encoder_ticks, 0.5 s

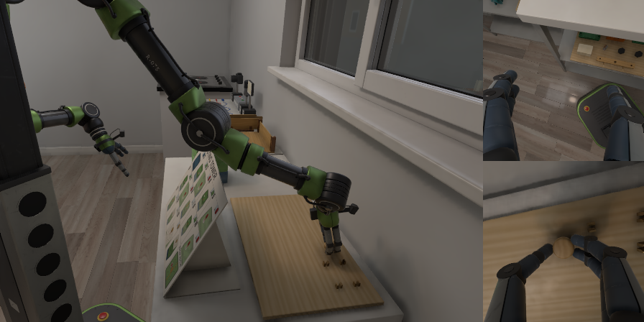R joints 70 31 43 43 -78 59, 350 -734 924, 13 -18 -97, -82 -57 0, 25, tips 0 -23 146, 12 19 147, -12 20 147. L joints 2 -26 110 40 -87 32, 360 131 947, 51 -19 -84, -60 -77 -19, 126, tips 0 75 145, 12 -74 147, -12 -74 147. Torso joints 834. Base. Camera -433 -860 1513, 80 44 -41, 50 -86 5
2849,2399,2536,2537,1163,2724,25,0,-23,146,12,19,147,-12,20,147,2073,1758,3295,2503,1060,2417,126,0,75,145,12,-74,147,-12,-74,147,834,0,0,2048

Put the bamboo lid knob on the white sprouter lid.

2846,2385,2583,2536,1135,2744,7,0,-6,140,12,8,143,-12,7,143,2073,1758,3295,2503,1060,2418,126,0,75,145,12,-74,147,-12,-74,147,834,0,0,2048
